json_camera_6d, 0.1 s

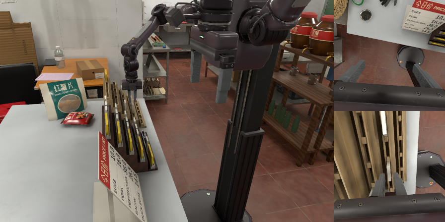R -198 -62 1427, -3 89 45, 97 -8 22, 19. L 87 -54 539, -3 89 46, -34 -44 83, 110. Base. Camera 743, 3 -89 -46
{"right": {"position": [-0.198, -0.062, 1.427], "rotation": [-0.231, -0.447, 0.864, 0.972, -0.077, 0.220], "gripper": 0.019}, "left": {"position": [0.087, -0.054, 0.539], "rotation": [-0.941, 0.128, -0.313, -0.337, -0.441, 0.832], "gripper": 0.110}, "base": [0.000, 0.000, 0.000]}

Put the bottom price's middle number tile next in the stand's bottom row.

{"right": {"position": [-0.199, -0.058, 1.429], "rotation": [-0.231, -0.448, 0.864, 0.972, -0.077, 0.220], "gripper": 0.019}, "left": {"position": [0.088, -0.054, 0.540], "rotation": [-0.941, 0.127, -0.314, -0.337, -0.441, 0.832], "gripper": 0.110}, "base": [0.000, 0.000, 0.000]}
